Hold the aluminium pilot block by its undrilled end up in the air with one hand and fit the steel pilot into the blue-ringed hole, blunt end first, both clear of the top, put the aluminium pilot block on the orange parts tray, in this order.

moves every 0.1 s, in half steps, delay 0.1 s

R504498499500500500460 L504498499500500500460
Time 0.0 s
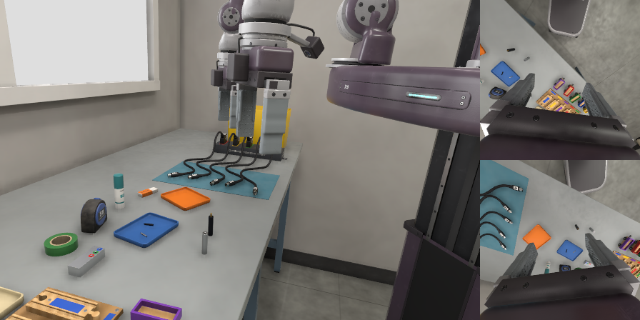C517 R497533434500600500532500405094e523412430 L509527362500600500531500405094e546411349

R501498496500498500460 L502498499500500500460
R495500491500494500460 L502498499501502502460
R484504482501488502490 L500498500501506504460
R472506471501482502500 L498498499501508504461
R458510458501474502500 L494500500504512505500
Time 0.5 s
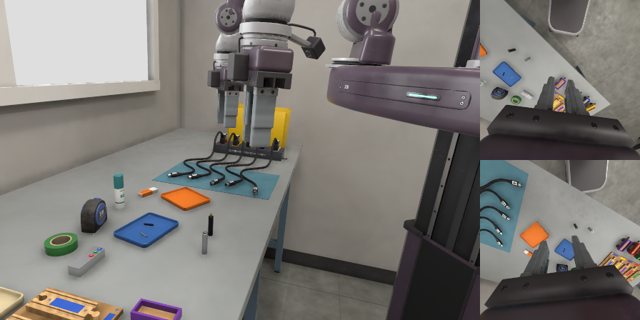C517 R494534432500600500537500407046e522413429 L509527362499600500529501404013e546411349

R446512446501468502500 L492500500504516507500
R436516436499464502500 L489500504503520510500
R428518428499460502500 L487498504503524510500
R423520425499460504500 L485498505504526511500
R422520423499462504500 L485498505504530513500
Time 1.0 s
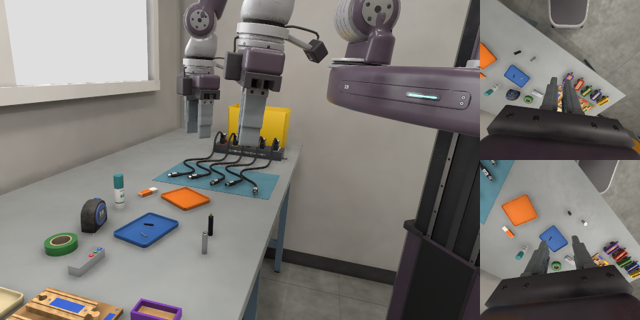C517 R478538417499600500564501423046e513419421 L505527363492600504512505401014e546411349

R422520423499464504500 L483500505503534518500
R422520423499466504500 L479500506503536518500
R423520425499468504500 L479498506501536518500
R423520425499470504500 L478498505500534519500
R422520423499470504500 L481498506499530517500
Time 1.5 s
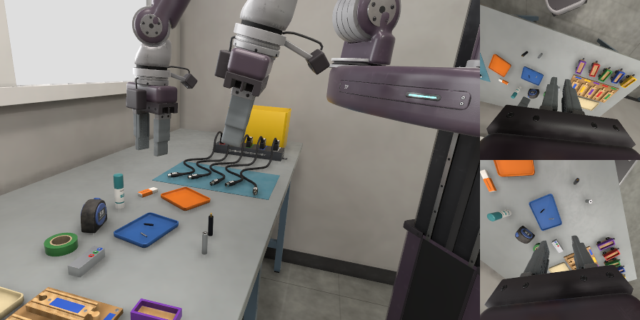C517 R457544397497600500584502446046e502431409 L500528365480597510480506402014e546411348

R423518425499472504500 L485498505500526515500
R426518429499474504500 L489496505500524515500
R431518433497476505500 L490498503500520513500
R441514443497480505500 L492498502499518509500
R453510456499484502500 L495498504498514507500
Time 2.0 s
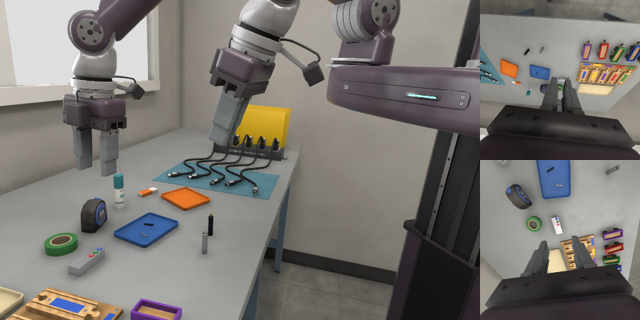C517 R438549379496600499594504467046e494450400 L495528366471594515459502409014e549414347

R467508468499488502500 L497498503500510506500
R479506479 L499498502
R490502488499496502500 L500496500501502502500
hold
L502498499
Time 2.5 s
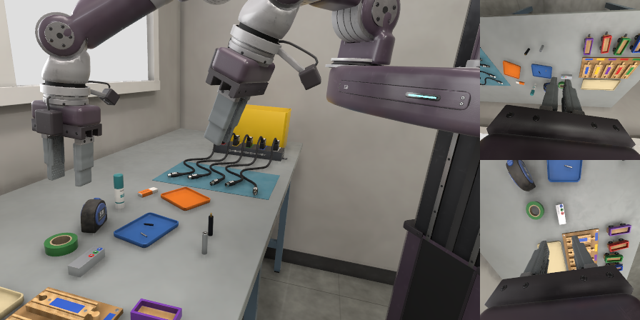C517 R431551372495600498597504475046e491462396 L494528366468593517453500412014e551416346

hold
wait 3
R504494501 L506498500
hold
hold
L502498499
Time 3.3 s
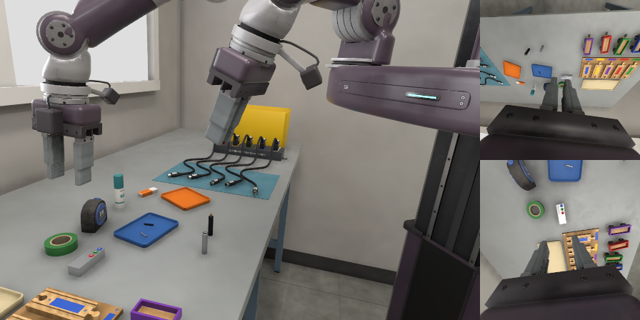C517 R431551373495600498597505475046e491461396 L494528366468593517453500412014e551416346

hold
R504500499
R504506499e499510498 L502506499e496506501
R504518499e500522500 L504518499e496520501
R502530501e500536500 L504532499e498534501
R502542501e500548500 L502542499e498546501
R502550499e499556498 L502552499e498554501
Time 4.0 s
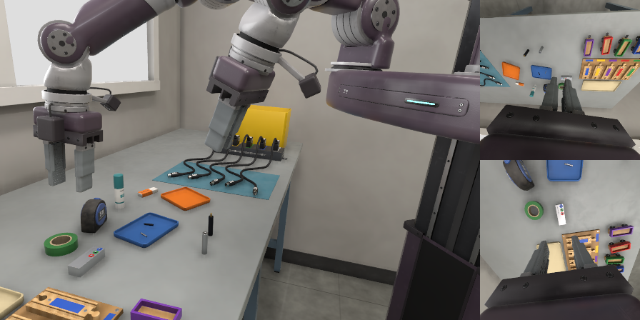C517 R431555372495600498597505475046e491465396 L494531366468593517453500412014e550419346

R502552499e499554498 L504552499e498554501
R502546499e499548498 L504546499e498548501
R502540499e500544500 L502540501e498542501
R504536499e502542499 L502538501e498540501
R504536501e502544499 L502538499e500540500
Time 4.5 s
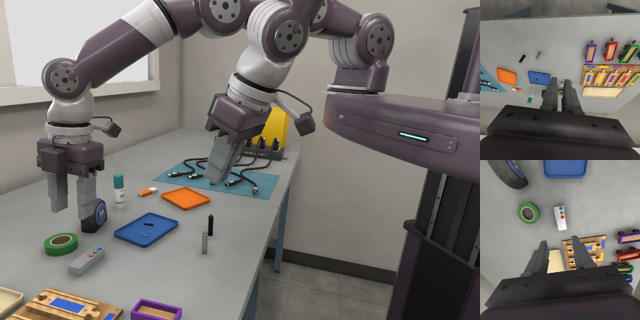C517 R431568372495600498597505475046e491477396 L494544366468593517453500412014e550432346

R502538501e502546499 L504538499e499542498
R502540499e500546500 L504540499e500542500
R502538499e499544498 L502538499e498542501
R502538499e500544500 L502540499e498542501
R502538501e500544500 L502538499e498542501
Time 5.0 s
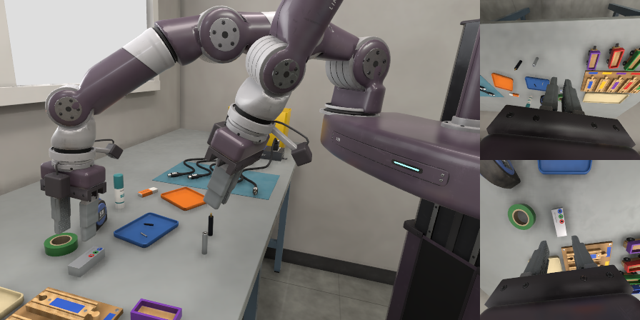C517 R431578372495600498597505475046e491488396 L494555366468593517453500412014e550443346

R504538501e500544500 L502540499e498542501
R502536499e500542500 L502536499e500540500
R502530499e500536500 L502530499e502534499
R502518499e502526499 L502516499e502522499
Le498508501
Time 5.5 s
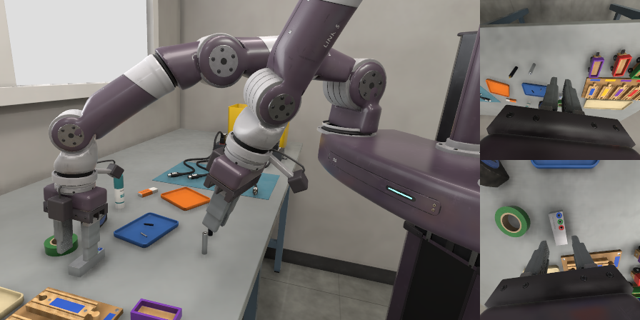C517 R431588372495600498597505475046e491498396 L494565366468593517453500412014e551453346

R504498501e502504499 Le498502501
hold
hold
hold
R501502498
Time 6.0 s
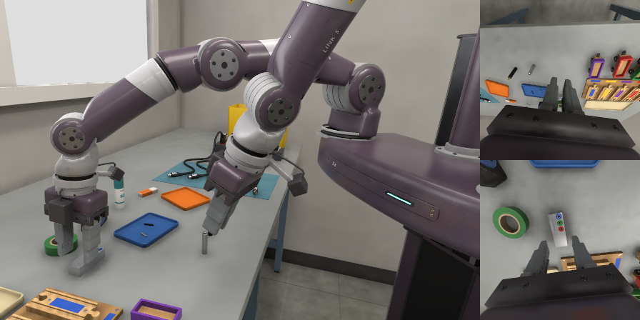C517 R431589373495600498597505475046e491499396 L494566366468593517453500412014e551454346

R503506497
R503514497
R504522499
R504526499
R504526499502500499500
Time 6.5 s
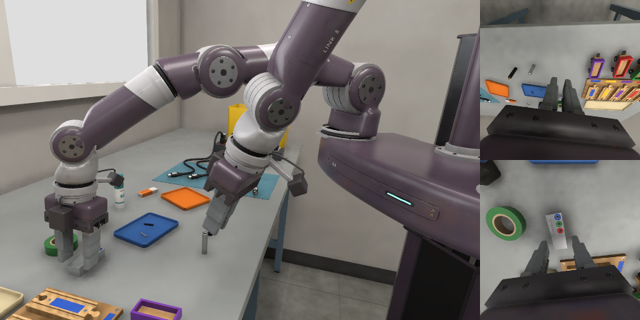C517 R431593372495600498597505475046e491502396 L494566366468593517453500412014e551454346

R504520499
R502510499
R502502499
R502500501
hold
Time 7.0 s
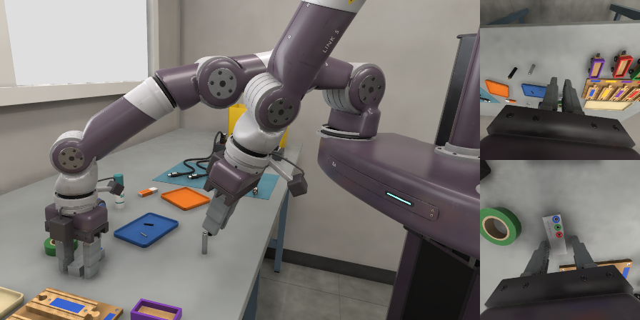C517 R431597372495600498597504475046e491507395 L494566366468593517453500412014e551454346

hold
R502498499500500500460
R502498499500500500460
R502498499500500500460
R502496501498500501490
R502496501498500501490
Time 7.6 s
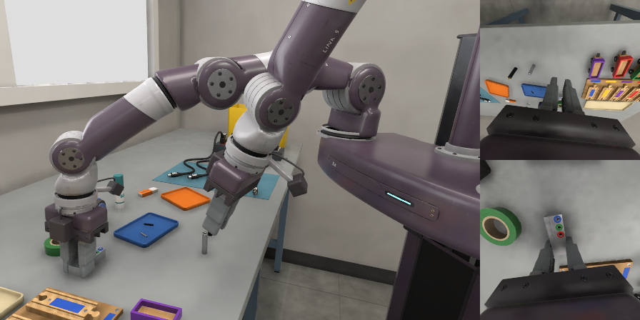C517 R431597372495600498597504475026e491507395 L494566366468593517453500412014e551454346

R502498499500500500490
R504498499
hold
hold
hold
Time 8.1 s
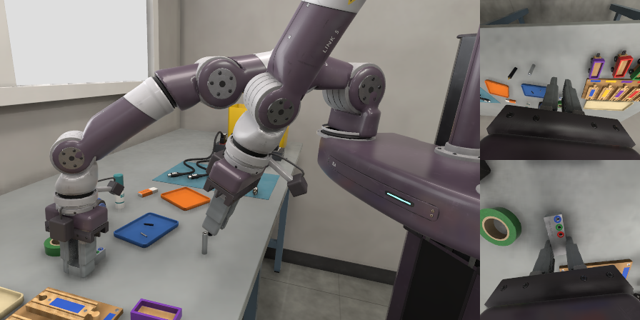C517 R431597372495600498597504475026e491507396 L494566366468593517453500412014e551454346

hold
R502490501
R502480501501502502500
R506464506
R510450512500504500500
R514434525499506498500
R521426540499510498500 L502498501
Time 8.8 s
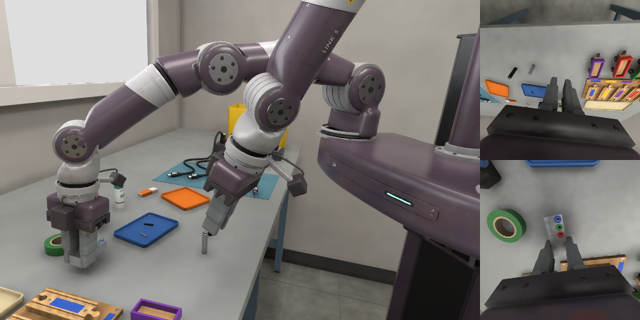C517 R432590373494600498596505473026e492499396 L494566366468593517453500412014e551454346

R528420556499516498500 L499500504
R535418567501520498500 L494500508500502500500
R537422574501522498500 L486502517500504500500
R539428580501522496500 L477504526500504500500
R540432584501526496500 L463506536501506502500
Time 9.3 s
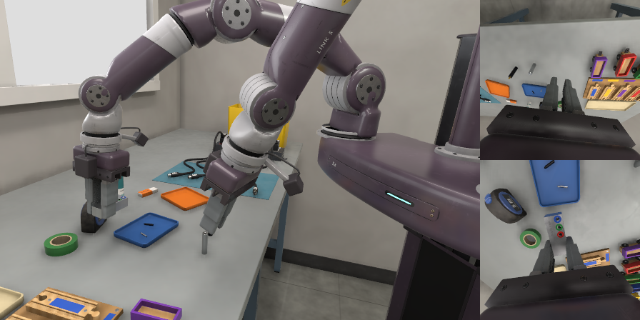C517 R439571388494600498592504460026e497475405 L493566368469593517452500412014e549454347

R541436586501528496500 L452508548501508502500
R543438587499528498500 L443510559500510500500
R544440589499528498500 L434514566500508500500
R545442591501530496500 L429518570501508502500
R545444591501532496500 L428522572501508502500
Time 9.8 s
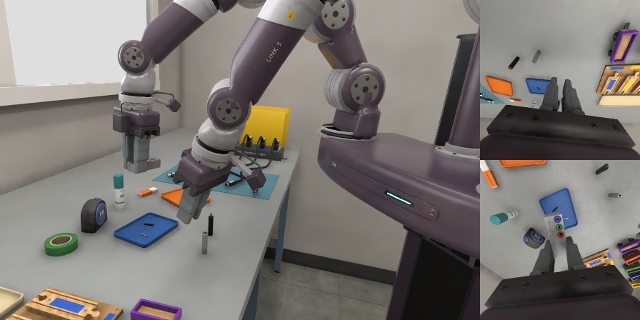C517 R449556410495600498579503439026e507458418 L479569381471594519446500416014e538461354

R545446591501534498500 L428528572501508502500
R544448589501534498500 L429532570501508502500
R543452585501534498500 L438540563503508503500
R540458578499532498500 L446544554503506503500
R534466563499526498500 L458548542
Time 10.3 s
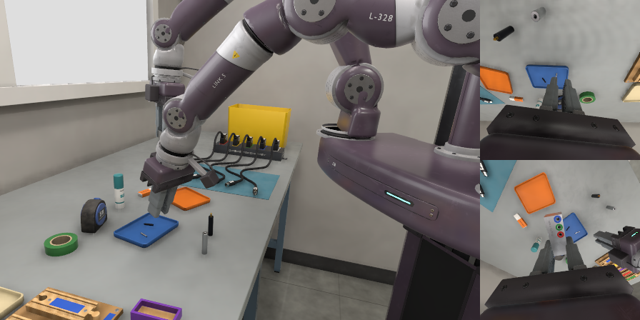C517 R459543433496600498558501419026e519447428 L461578399472594521440500420014e528481364

R525472549501520498500 L471546530
R519480534501514498500 L484538515
R513486521501510498500 L494528506501502502500
R507492508 L498516501
L502508499
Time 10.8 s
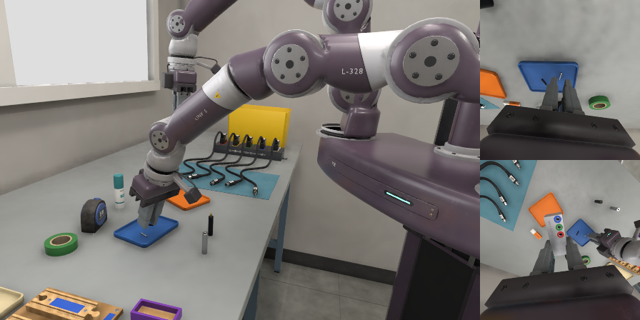C517 R465537445497600499544500410026e524443433 L454589407472594521439500421014e524498368

hold
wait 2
R504496499
hold
L501496498
R504496499
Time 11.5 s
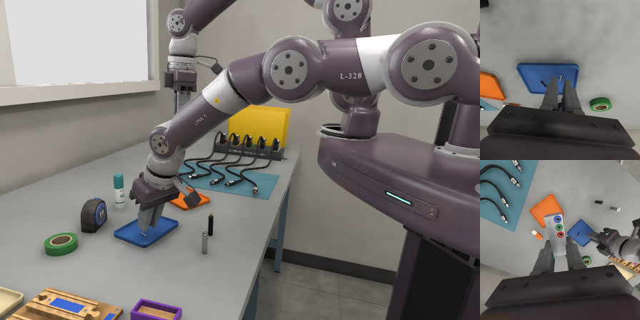C517 R465537445498600499543500410026e524443433 L454590407472593522439500421014e524500368

hold
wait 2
L502498499
L499500502
L497502503
L497504505
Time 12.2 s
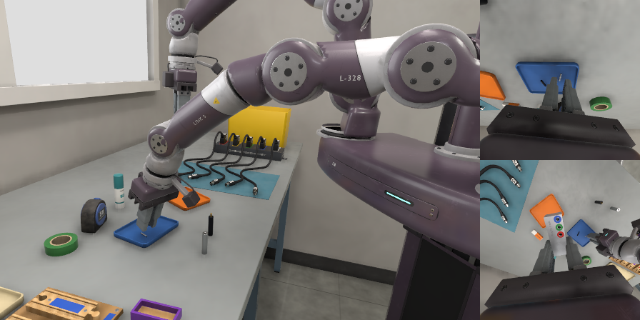C517 R465536445498600499543500410026e524443433 L453591407472593522439500421014e523500368

L495504506
L495504506
L495504504501502502500
L497504503
L497504503
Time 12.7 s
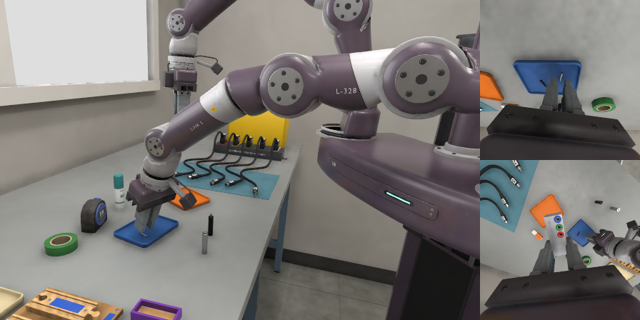C517 R465536445498600499543500410026e524443433 L451592409472593522438500421014e523505368

L497506503
L497506503
L499504502
L500504500
L500502500
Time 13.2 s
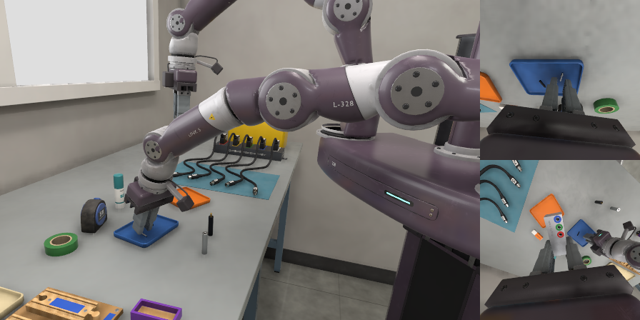C517 R465536445498600499543500410026e524443433 L450594410472593522438500421014e523510368

L500502500
L498502501
L500504500
L502504499
L500502500
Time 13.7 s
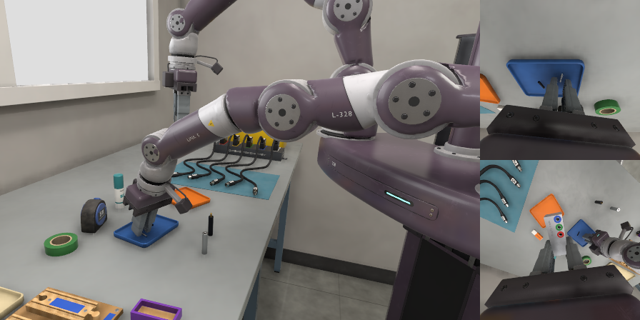C517 R465536445498600499543500410026e524443433 L449596410472593522438500421014e523514368

L500502500
L500502500
L500502500e500520500
L502504499
L506498498
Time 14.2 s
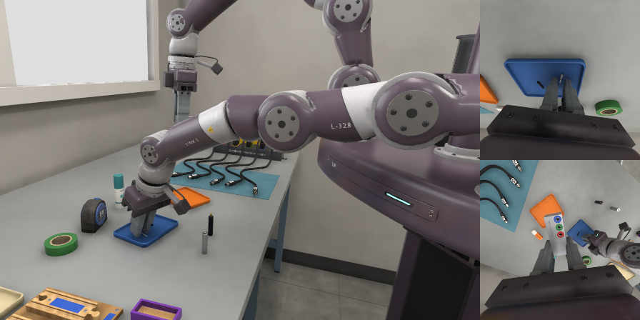C517 R465537445497600499543500410026e524444433 L448596410471593522438500421014e523518368

hold
hold
hold
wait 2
L503498497500500500486
hold
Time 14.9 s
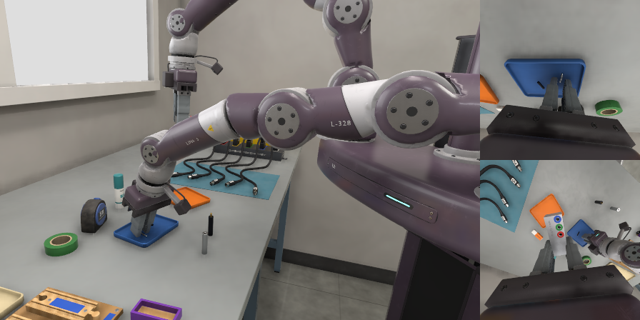C517 R465536445498600499543500410026e524444433 L449596410471593522438500421014e523517368

hold
hold
hold
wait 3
L506496498
L506492498
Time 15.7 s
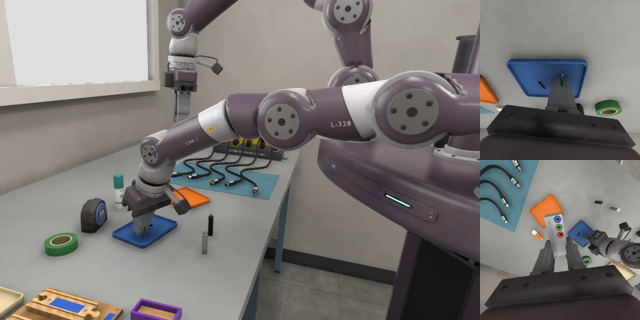C517 R465536445498600499543500410026e524444433 L449596410472593522438500421003e523517368

L504482499
L504470499
L506454498501500502500
L508442500500500506500
L514426504502498512500
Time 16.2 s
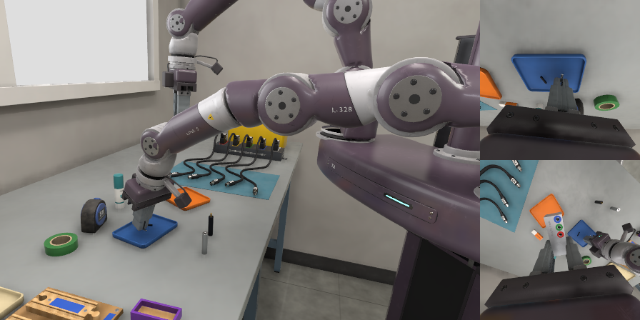C517 R465537445498600499543500410026e524444433 L449591410471593522438499421003e523510369

L519416507503498518500
L526406511508498525500
L536404516512498532500
L547404523521500540500
L553408530529504546500
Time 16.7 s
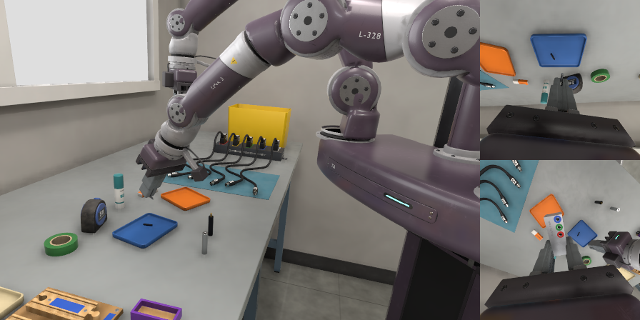C517 R465536445498600499543500410026e524444433 L454570413453584527440492420003e531481369

L559416534536506550500
L563424535539506551500
L566432536543508552500
L565438535543510552500
L566440536545512551500
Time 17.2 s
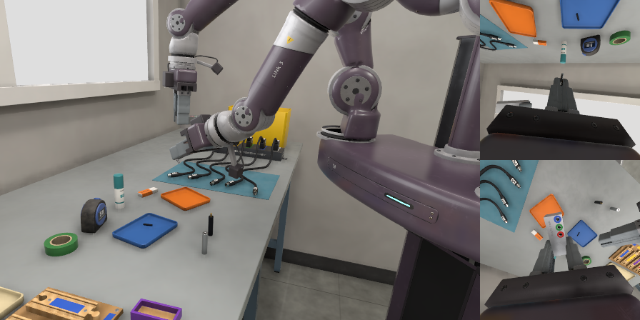C517 R465536445498600499543500410026e524444433 L469549421426545550441492420003e545466368

L564438537546512549500
L560438538546512547500
L554440540545512545500
L542444542541512540500
L529448541535512533500
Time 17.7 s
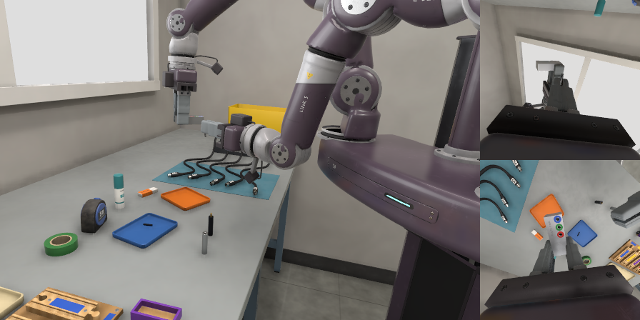C517 R465536445498600499543500410026e524444433 L484533431424491565435497424003e548475375

L514458538526510523500
L501468529517506514500
L494480521
L493488512503500503500
L497496505501500502500
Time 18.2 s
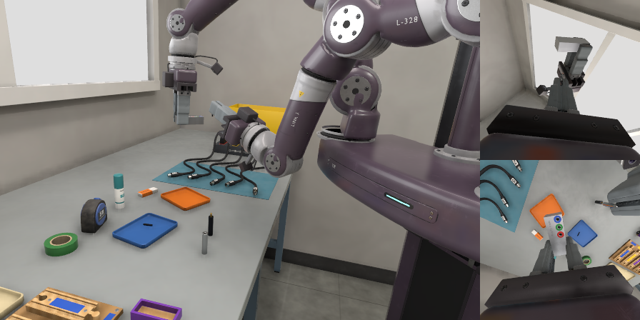C517 R465537445498600499543500410026e524444433 L487524440433465565430501428003e548482379

hold
L502498499
hold
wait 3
L500498500500500500508
L499498504
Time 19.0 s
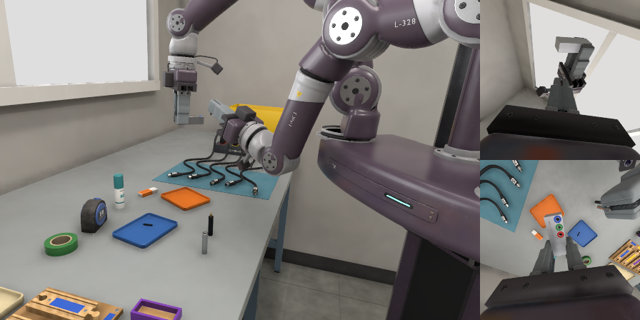C517 R465536445498600499543500410026e524444433 L486523440433464565430500428003e548483380

L496498507
L497498509
L496498507
L496498507501500502500
L496498507
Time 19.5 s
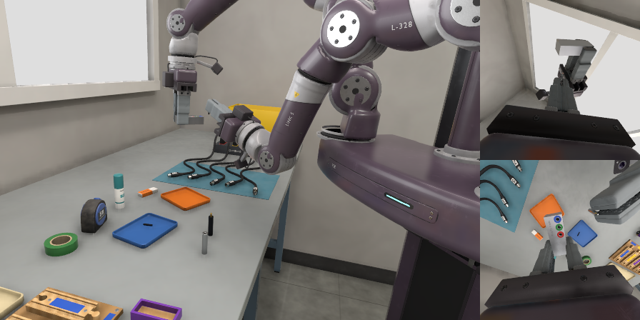C517 R465536445498600499543500410026e524444433 L484523443433464565430500428003e547484381

L497498509
L499498509
L498498507
L496498507
L496498507
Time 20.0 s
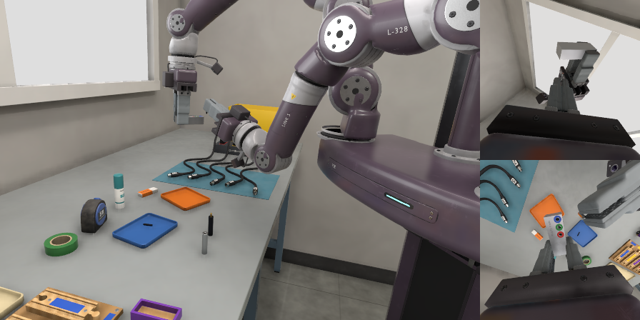C517 R465536445498600499543500410026e524444433 L483523445433463565430500428003e547485382

L496498507
L496498507
L497498509502500501500
L497500509
L496500507
